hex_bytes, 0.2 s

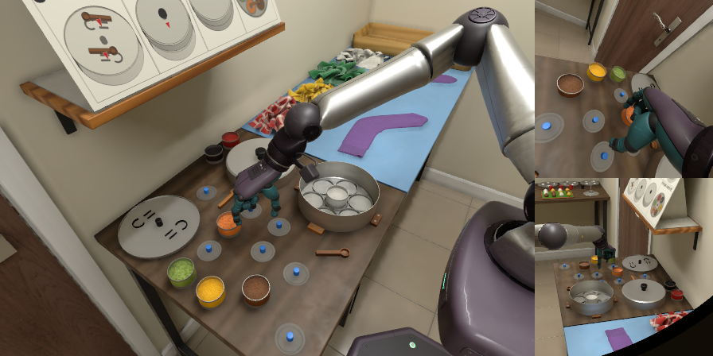R -39 535 463, 2 100 -3, -96 1 -28, 45, tips 16 6 124, 15 87 125, 6 44 74, -10 40 66, -21 39 60. Base. Camera 1465, -2 67 74, 100 3 0

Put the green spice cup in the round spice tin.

899A408348027E57FF891800800800800800800800800800800800800800800800800800800
